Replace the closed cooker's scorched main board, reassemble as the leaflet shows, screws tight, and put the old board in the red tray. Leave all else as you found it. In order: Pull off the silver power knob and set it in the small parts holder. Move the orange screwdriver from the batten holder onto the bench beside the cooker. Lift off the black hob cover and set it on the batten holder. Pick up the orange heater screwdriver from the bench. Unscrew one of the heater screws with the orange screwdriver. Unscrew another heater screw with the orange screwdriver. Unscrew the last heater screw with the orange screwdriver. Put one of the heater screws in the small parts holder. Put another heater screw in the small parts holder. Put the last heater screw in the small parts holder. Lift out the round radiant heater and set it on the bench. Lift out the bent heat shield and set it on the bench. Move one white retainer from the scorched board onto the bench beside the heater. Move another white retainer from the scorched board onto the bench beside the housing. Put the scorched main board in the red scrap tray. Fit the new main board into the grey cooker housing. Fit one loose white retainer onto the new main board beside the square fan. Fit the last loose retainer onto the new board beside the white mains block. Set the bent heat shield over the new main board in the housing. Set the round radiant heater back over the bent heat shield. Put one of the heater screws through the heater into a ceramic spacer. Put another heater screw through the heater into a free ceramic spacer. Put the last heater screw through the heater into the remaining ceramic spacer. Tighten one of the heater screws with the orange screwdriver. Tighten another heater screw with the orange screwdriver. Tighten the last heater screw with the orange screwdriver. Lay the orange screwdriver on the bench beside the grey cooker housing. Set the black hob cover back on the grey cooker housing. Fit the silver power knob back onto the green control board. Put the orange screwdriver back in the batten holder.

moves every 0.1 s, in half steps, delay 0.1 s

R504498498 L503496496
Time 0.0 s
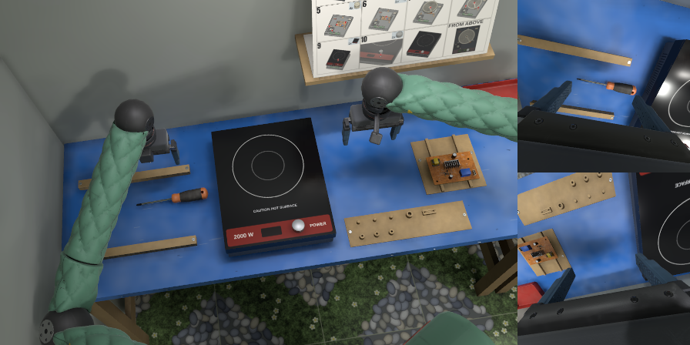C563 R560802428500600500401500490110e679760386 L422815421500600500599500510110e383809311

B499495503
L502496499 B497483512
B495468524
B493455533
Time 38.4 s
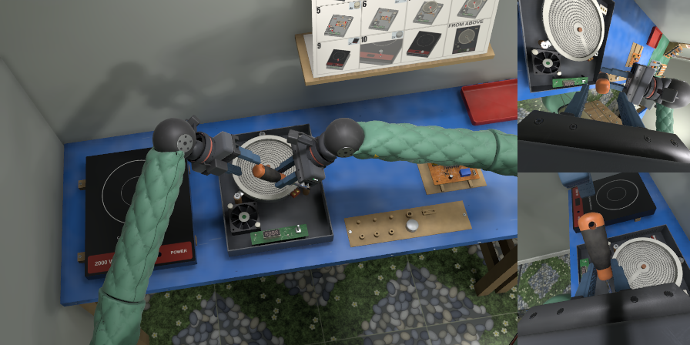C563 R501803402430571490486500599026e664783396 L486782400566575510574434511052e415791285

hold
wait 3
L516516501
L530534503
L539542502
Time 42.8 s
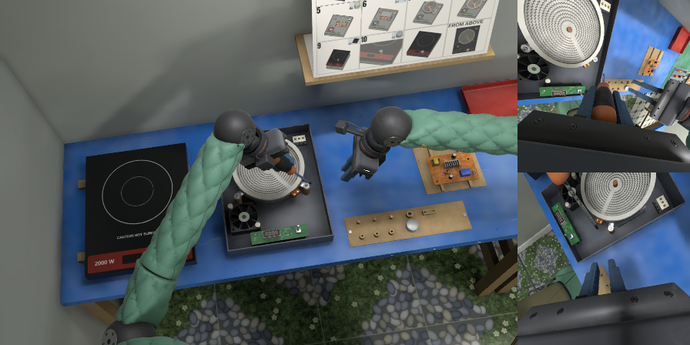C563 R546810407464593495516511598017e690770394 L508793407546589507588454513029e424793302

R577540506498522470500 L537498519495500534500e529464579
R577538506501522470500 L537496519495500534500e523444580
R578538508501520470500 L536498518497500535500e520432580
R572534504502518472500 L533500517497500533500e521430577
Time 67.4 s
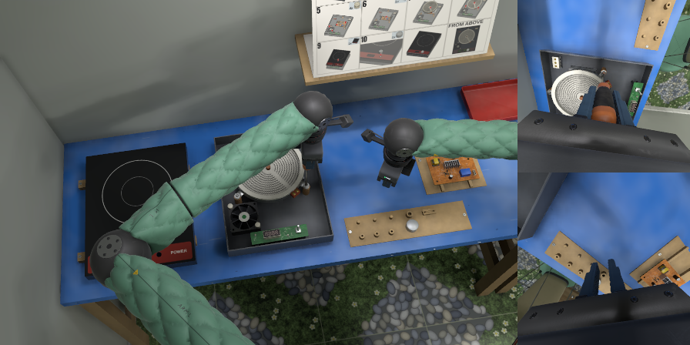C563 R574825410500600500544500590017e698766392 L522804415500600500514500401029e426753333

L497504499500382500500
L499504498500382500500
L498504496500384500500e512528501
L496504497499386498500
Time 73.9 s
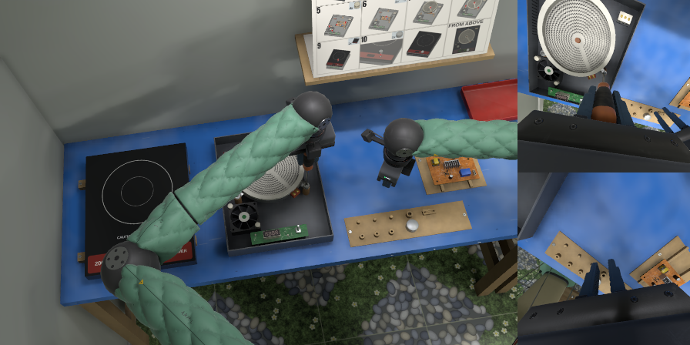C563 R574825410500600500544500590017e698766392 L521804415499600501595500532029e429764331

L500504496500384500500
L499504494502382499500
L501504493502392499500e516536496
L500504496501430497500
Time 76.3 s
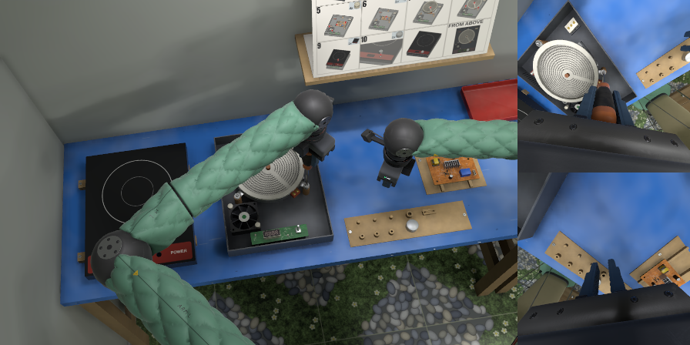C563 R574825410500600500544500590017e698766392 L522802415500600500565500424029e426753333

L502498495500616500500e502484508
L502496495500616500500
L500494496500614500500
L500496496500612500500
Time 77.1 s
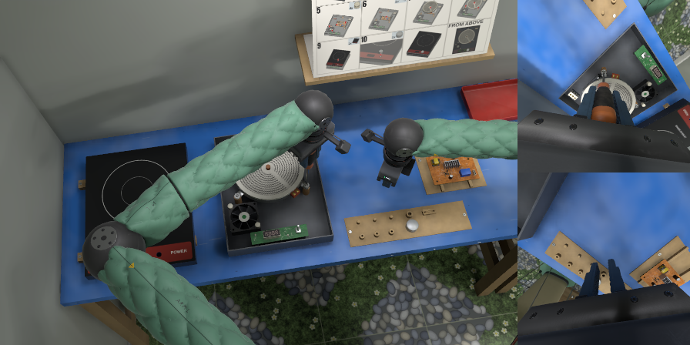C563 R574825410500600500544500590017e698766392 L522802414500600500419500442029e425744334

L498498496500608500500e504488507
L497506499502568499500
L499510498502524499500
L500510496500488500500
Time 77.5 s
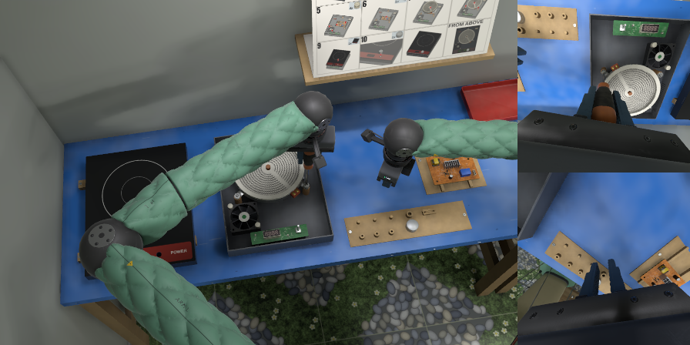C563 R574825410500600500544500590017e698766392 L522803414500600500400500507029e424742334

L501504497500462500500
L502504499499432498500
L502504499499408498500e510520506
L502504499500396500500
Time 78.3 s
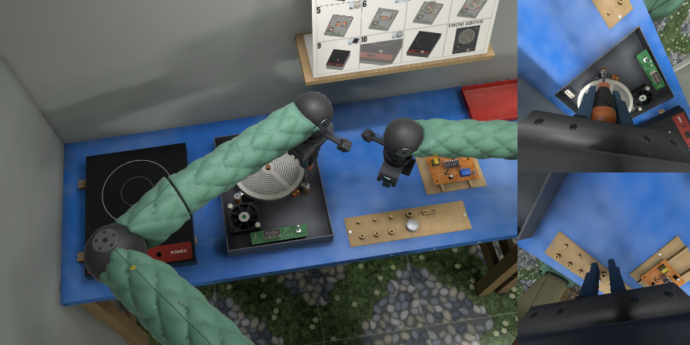C563 R574825410500600500544500590017e698766392 L522804415500600500440500420029e425747333

L500504500499390498500
L500504500499392498500
L500504500500392500500e507524501
L501504497502394499500
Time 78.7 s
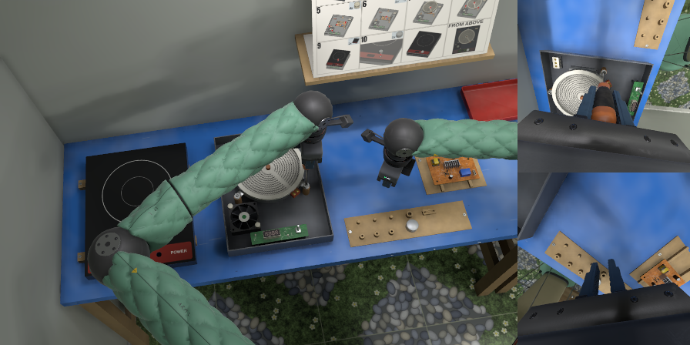C563 R574825410500600500544500590017e698766392 L522804415500600500512500401029e426751333

L499504498500392500500
L499504498500392500500e510526502
L499504498499392498500
L498504496502394499500
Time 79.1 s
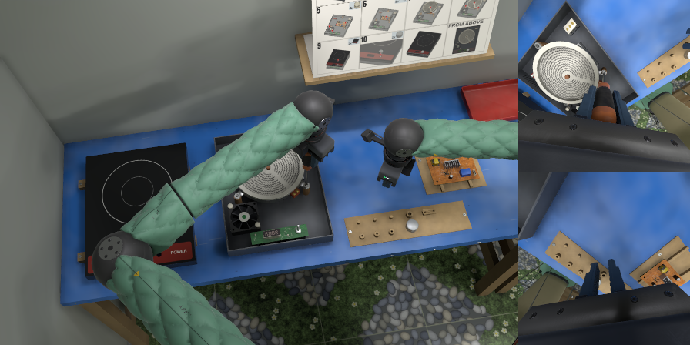C563 R574825410500600500544500590017e698766392 L522804415500600500577500437029e427754333

L498504496502392499500
L498504496500392500500e509526500
L498504496499392498500
L498504496500392500500
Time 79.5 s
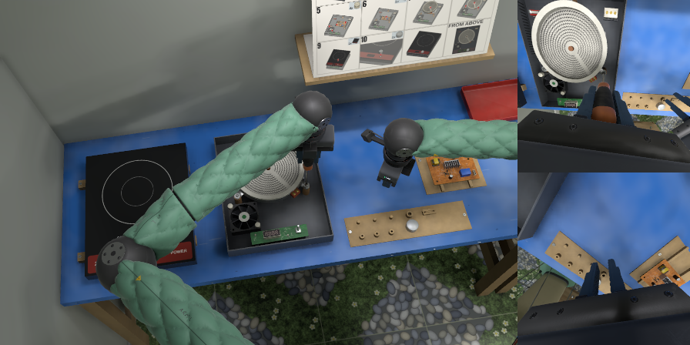C563 R574825410500600500544500590017e698766392 L521804415500600500600500507029e427759332

L498504496500394500500
L500504496500394500500e513530498
L499504494502400499500
L500504496502434499500
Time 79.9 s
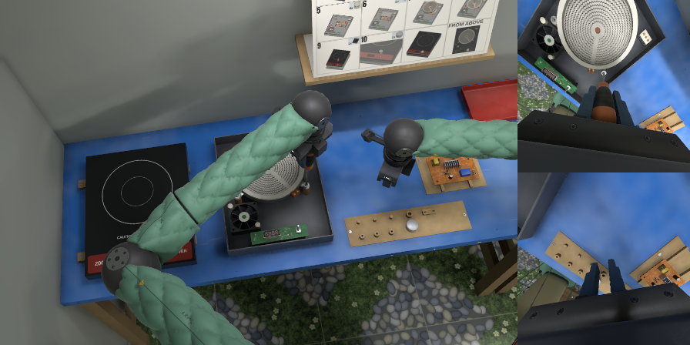C563 R574825410500600500544500590017e698766392 L521804415500600500567501574029e429764331

L500504496500474500500
hold
hold
L499474498
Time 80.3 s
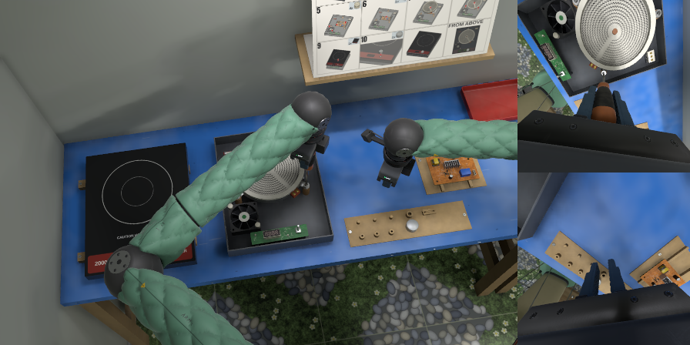C563 R574825410500600500544500590017e698766392 L521804415499600500543500590029e429766330

L498448501
L488442515502508499500
L474462533500518500500
L460478554500526500500e505474518
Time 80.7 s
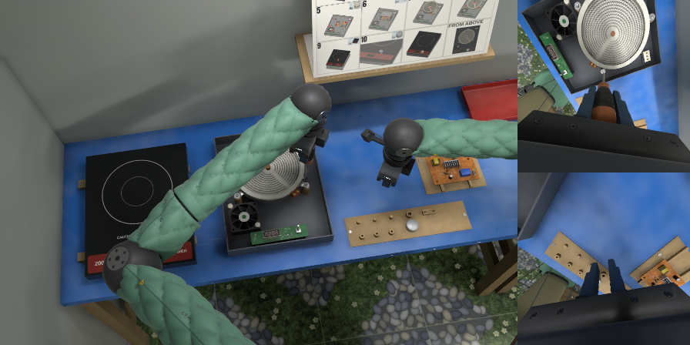C563 R574825410500600500544500590017e698766392 L520796416500600500545500589029e429763331

L453490566500532500500e508474521
L447496572500536500500e511478521
L448498571502536499500e516482523
L448498571502536499500
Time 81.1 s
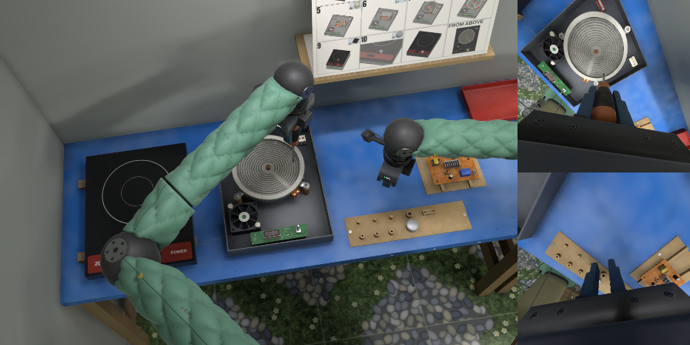C563 R574825410500600500544500590017e698766392 L511794430500600499564501577029e429757334

L447494572503536501500
L448496571503536501500
L448496571501536502500
L453500566501532502500
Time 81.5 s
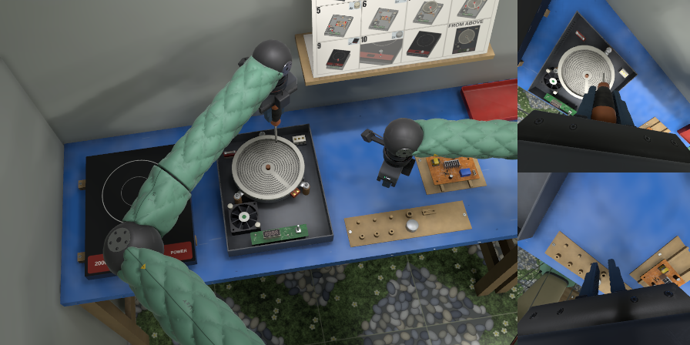C563 R574825410500600500544500590017e698766392 L500794445500600500581500558029e432754338

L460504554503526501500
L476516532502518499500e522496522
L490522512500516500500e520504517
L496516502501546502500e516502514
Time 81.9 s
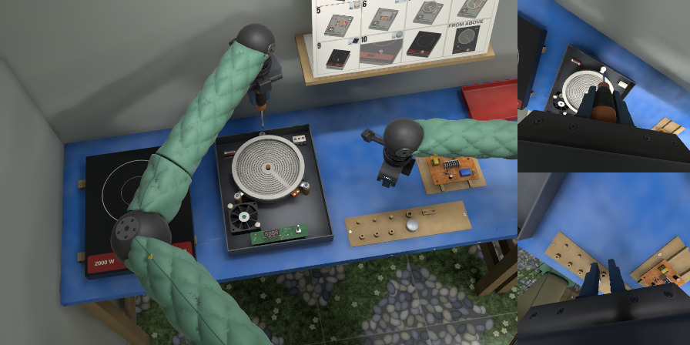C563 R574825410500600500544500590017e698766392 L492796457500600500591500541029e435751342

L500504500502586499500e513496513
L502496499502608499500
L503496496500610500500
L503496496500612500500e512488514
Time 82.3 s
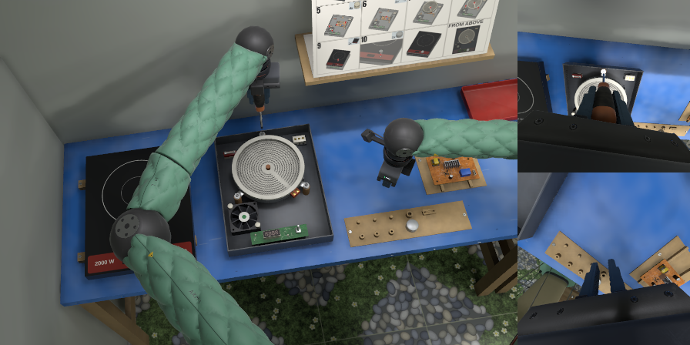C563 R574825410500600500544500590017e699765392 L491799458500600501600500490029e435750343

L503496496500612500500
L503498496500610500500
L503496496500610500500e511488512
L502496495500610500500
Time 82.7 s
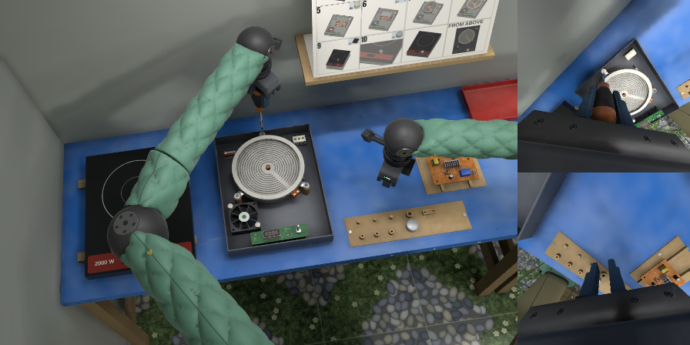C563 R574825410500600500544500590017e699766392 L492799457500600500561500421029e435747343

L500494496500612500500
L502498495500612500500
L500496496502612499500e510492511
L499496494502612499500
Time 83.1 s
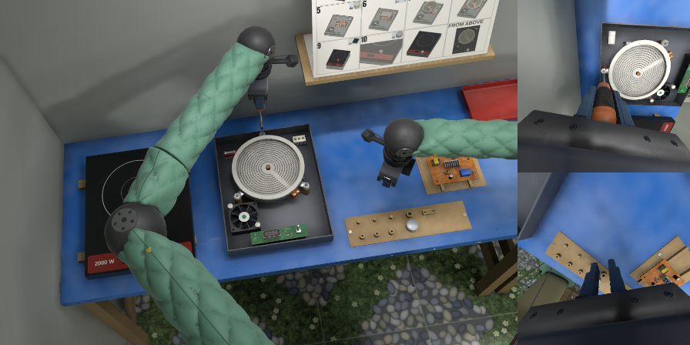C563 R574825410500600500544500590017e699766392 L492799457500600499485499401029e434745343

L498494496500604500500
L500498496500566500500
L501496497500524500500
hold
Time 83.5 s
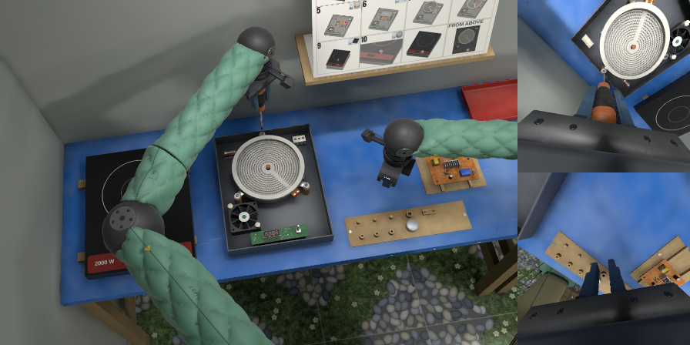C563 R574825410500600500544500590017e699766392 L492799457500600499426500432029e434742343

hold
hold
L500514496
L500528496
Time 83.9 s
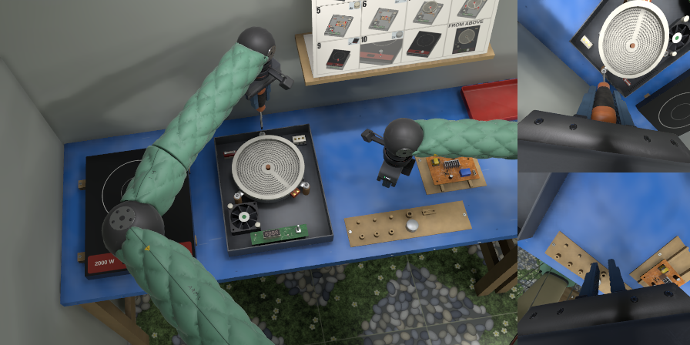C563 R574825410500600500544500590017e698766392 L492799457500600500425500434029e434742343

L500528496
L499514498e514508511
L501508497
L501506497500498500500
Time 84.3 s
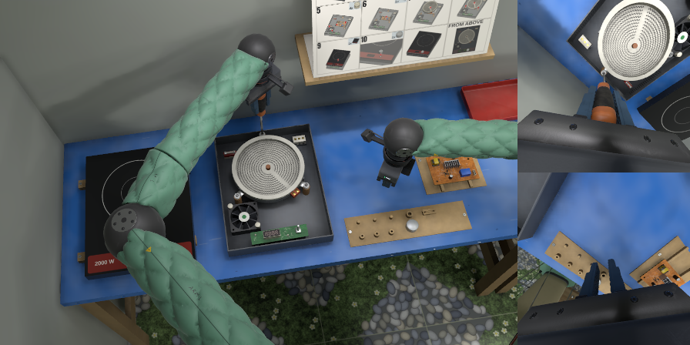C563 R574825410500600500544500590017e698766392 L492804456500600500425500434029e434745343

L501506497500484500500
L499506498500464500500
L500506500500434500500
L500506500500412500500e517516512
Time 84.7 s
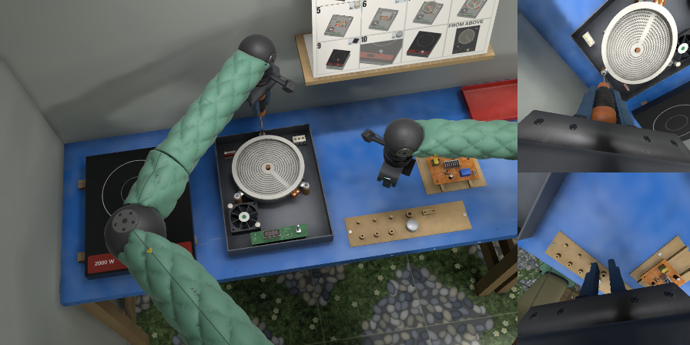C563 R574825410500600500544500590017e698766392 L492804456500600500438500422029e434745343

L500506500500400500500
L499506498502398499500
L499506498502398499500e515524508
L499504498500396500500
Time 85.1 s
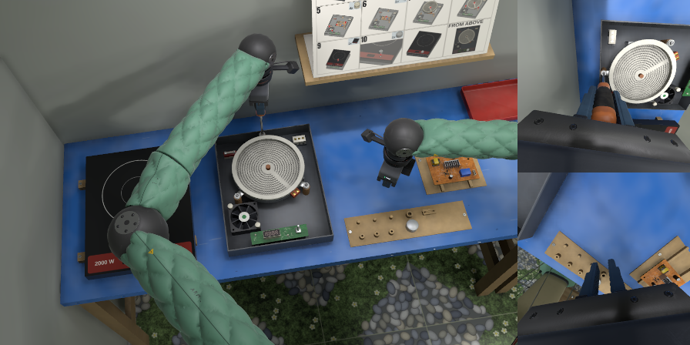C563 R574825410500600500544500590017e698766392 L492804457500600500505500400029e435747343

L499504498500398500500e516516510
L499504498500398500500
L497504499500396500500
L497504499500396500500
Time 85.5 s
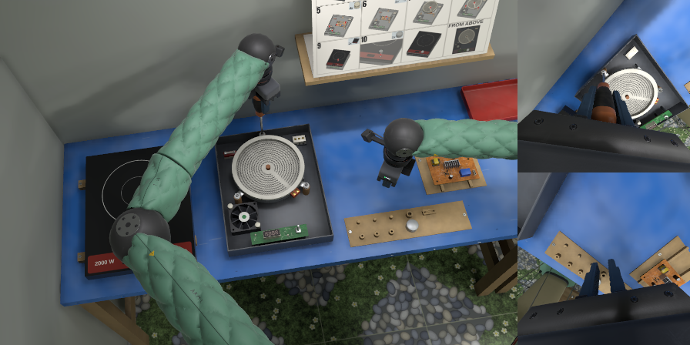C563 R574825410500600500544500590017e698766392 L492804457500600500571500430029e435750343

L496504497502398499500e514520506
L496504497502400499500
L498504496502396499500
L498504496502398499500e514522506
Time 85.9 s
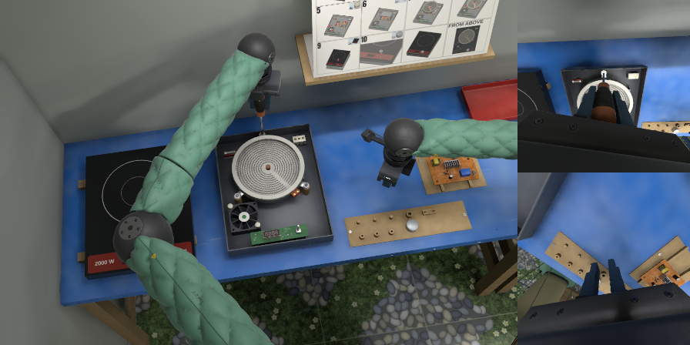C563 R574825410500600500544500590017e698766392 L491804457500600500600500495029e436753343

L497504495502396499500
L497504495502396499500
L498504496500398500500e519526506
L498504496499404498500
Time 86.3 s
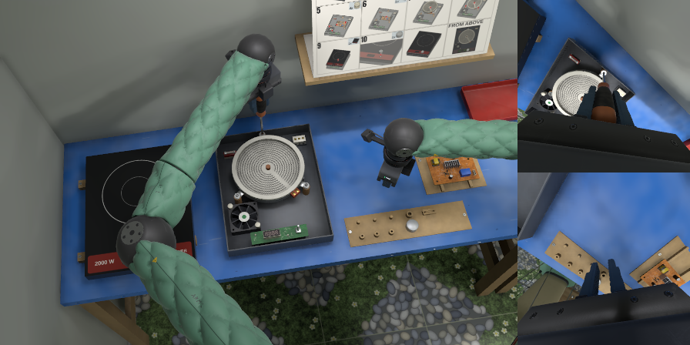C563 R574825410500600500544500590017e698766392 L491804457499600500576500565029e437757342

L498504496500440500500
L500504496502476499500
hold
hold
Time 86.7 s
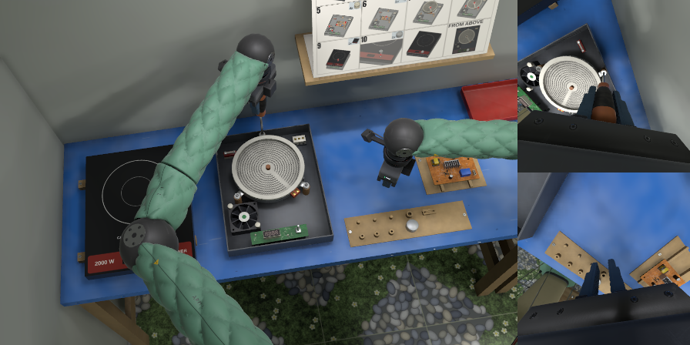C563 R574825410500600500544500590017e698766392 L491804457500600500548500588029e438759342

L499496498500500500500
L499488498500502500500
L501486497500518500500
L501488497500538500500e508486512
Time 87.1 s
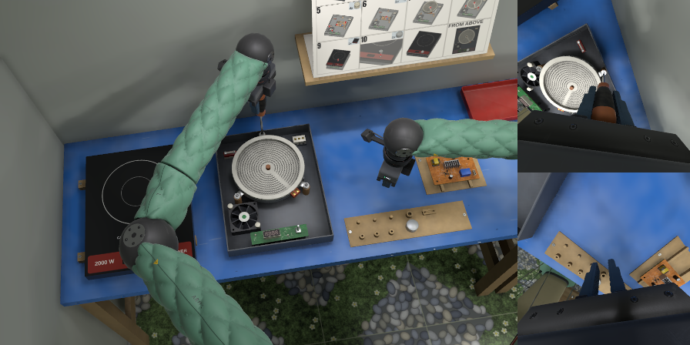C563 R574825410500600500544500590017e698766392 L491804457500600500550500587029e438759342

L501494497500564500500e509484513
L499494498500588500500
L502496499500598500500
L500498500500602500500e508484512
